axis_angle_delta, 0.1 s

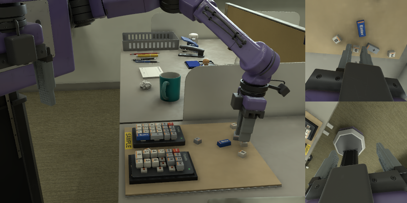R 387 -174 271, 0 0 -100, 0 -100 0, 94. L 581 335 45, -7 -5 -100, -57 82 0, 24. Base. Camera 794 -404 466, -52 75 -40, 82 57 -1

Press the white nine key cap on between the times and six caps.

right position: 0.0 0.0 0.0
left position: 0.0 0.2 -0.4
base: 0.0 0.0 0.0
